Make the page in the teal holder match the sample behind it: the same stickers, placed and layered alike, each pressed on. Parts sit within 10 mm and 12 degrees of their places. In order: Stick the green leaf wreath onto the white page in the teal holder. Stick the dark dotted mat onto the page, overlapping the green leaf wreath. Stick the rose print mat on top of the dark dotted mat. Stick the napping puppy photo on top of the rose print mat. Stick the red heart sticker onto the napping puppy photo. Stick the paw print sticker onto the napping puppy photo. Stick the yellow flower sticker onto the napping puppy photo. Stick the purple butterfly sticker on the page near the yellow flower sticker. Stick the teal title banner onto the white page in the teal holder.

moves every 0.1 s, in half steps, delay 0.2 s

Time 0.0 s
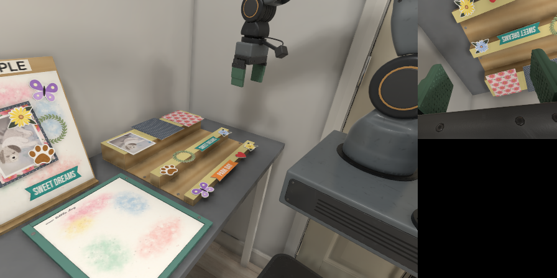C527 R534543428500600500434500425094e583446378

hold
B505500500
B517500500
B528500500
B529500500
B518500500
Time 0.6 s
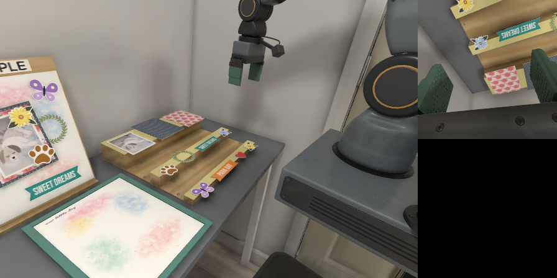C527 R531542431500600500434500425094e581446380

hold
hold
hold
hold
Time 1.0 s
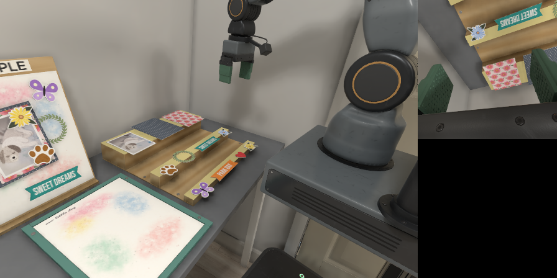C527 R526543436500600500434500425094e575446386

hold
hold
hold
hold
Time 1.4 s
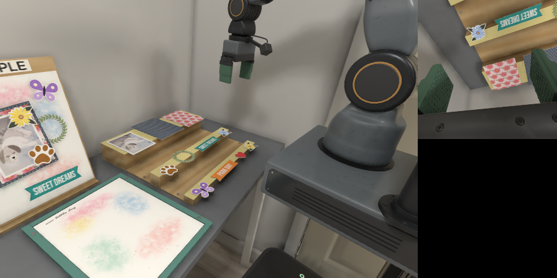C527 R526543436500600500434500425094e575446386

Re503506497
R500498500
Re506510494
Re506514494
Re507518493
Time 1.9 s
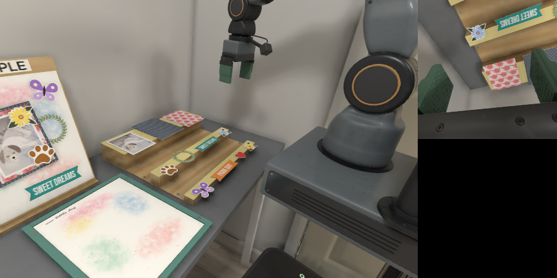C527 R526542436500600500434500425094e575447385

Re507518493
Re509520492
Re509522492
Re509524492
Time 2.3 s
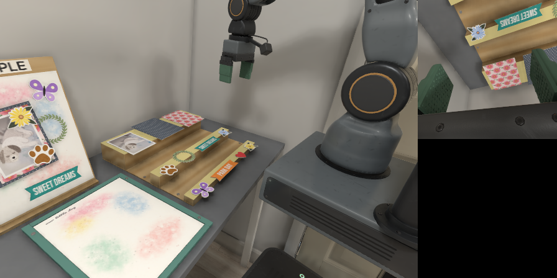C527 R526542436500600500434500425094e577450384

Re510528490
Re510530490
Re510532490
Re510534490
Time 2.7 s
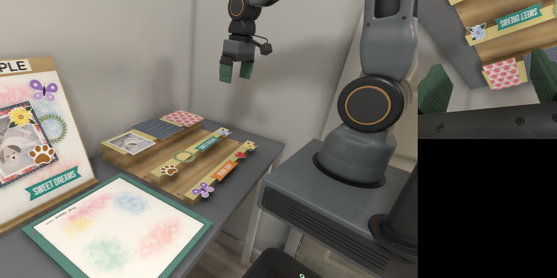C527 R526543436500600500434500425094e579456382

Re510536490
Re510538490
Re509540492
R500498500e509540492
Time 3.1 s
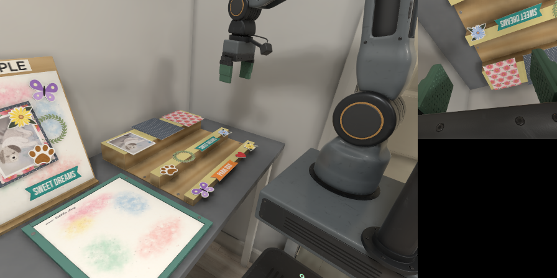C527 R526543436500600500434500425094e581465379

Re507540493
Re506540494
Re506540494
Re506540494
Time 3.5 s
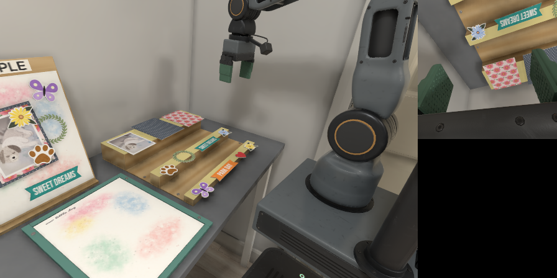C527 R526542436500600500434500425094e583474377

Re504540496
Re503540497
Re503540497
Re501540499
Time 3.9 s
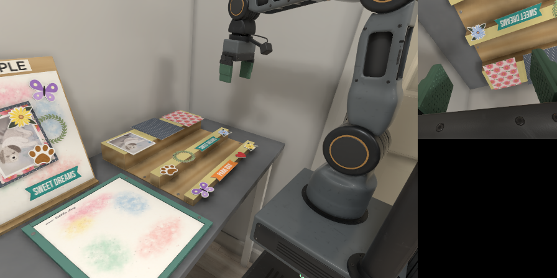C527 R526542436500600500434500425094e584483376

Re501540499
Re500540500
Re500540500
Re499540501
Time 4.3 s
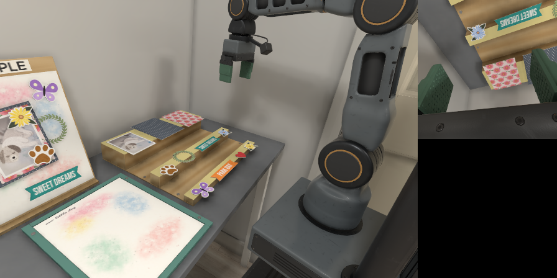C527 R526542436500600500434500425094e585489376

Re499540501
R500502500e497540503
Re497540503
Re496540504
